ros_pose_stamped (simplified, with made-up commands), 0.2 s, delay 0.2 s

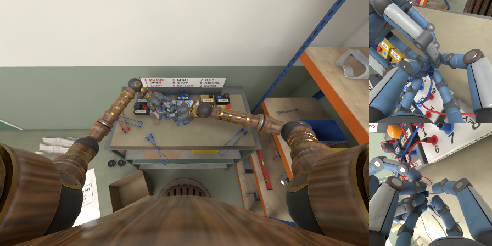R 604 71 146, 34 63 -70, -86 -10 -50, 24, tips 0 -25 177, 19 -1 175, -1 18 175, -25 2 178. L 616 97 161, -22 -67 -71, -92 38 -8, 58, tips 0 39 179, 15 0 180, 0 -39 179, -15 0 180. Base. Head 0 60. Camera 104 0 919, 50 0 -87, 0 -100 0
right_pose: {position: {x: 0.6045, y: 0.0708, z: 0.1464}, orientation: {x: -0.741, y: 0.550, z: 0.056, w: 0.381}}
right_gripper: {position: 0.0240}
right_thumb: {thumb_x: 0.0000, thumb_y: -0.0254, thumb_z: 0.1774}
right_index: {index_x: 0.0186, index_y: -0.0015, index_z: 0.1750}
right_middle: {middle_x: -0.0011, middle_y: 0.0182, middle_z: 0.1748}
right_ring: {ring_x: -0.0246, ring_y: 0.0016, ring_z: 0.1775}
left_pose: {position: {x: 0.6163, y: 0.0967, z: 0.1609}, orientation: {x: 0.499, y: -0.777, z: 0.243, w: 0.297}}
left_gripper: {position: 0.0582}
left_thumb: {thumb_x: 0.0000, thumb_y: 0.0390, thumb_z: 0.1791}
left_index: {index_x: 0.0148, index_y: -0.0001, index_z: 0.1800}
left_middle: {middle_x: -0.0001, middle_y: -0.0388, middle_z: 0.1787}
left_ring: {ring_x: -0.0150, ring_y: 0.0000, ring_z: 0.1804}
base: {forward: 0.0000, left: 0.0000, turn_left: 0.000}
head: {pan: -0.001, tilt: 1.047}

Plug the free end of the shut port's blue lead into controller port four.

right_pose: {position: {x: 0.6033, y: 0.0691, z: 0.1456}, orientation: {x: -0.741, y: 0.550, z: 0.055, w: 0.380}}
right_gripper: {position: 0.0331}
right_thumb: {thumb_x: 0.0000, thumb_y: -0.0267, thumb_z: 0.1784}
right_index: {index_x: 0.0255, index_y: -0.0004, index_z: 0.1785}
right_middle: {middle_x: 0.0000, middle_y: 0.0260, middle_z: 0.1785}
right_ring: {ring_x: -0.0269, ring_y: 0.0004, ring_z: 0.1787}
left_pose: {position: {x: 0.6164, y: 0.0968, z: 0.1609}, orientation: {x: 0.499, y: -0.777, z: 0.243, w: 0.297}}
left_gripper: {position: 0.0581}
left_thumb: {thumb_x: 0.0000, thumb_y: 0.0399, thumb_z: 0.1793}
left_index: {index_x: 0.0024, index_y: -0.0001, index_z: 0.1741}
left_middle: {middle_x: -0.0001, middle_y: -0.0391, middle_z: 0.1789}
left_ring: {ring_x: -0.0019, ring_y: 0.0000, ring_z: 0.1734}
head: {pan: 0.001, tilt: 1.048}
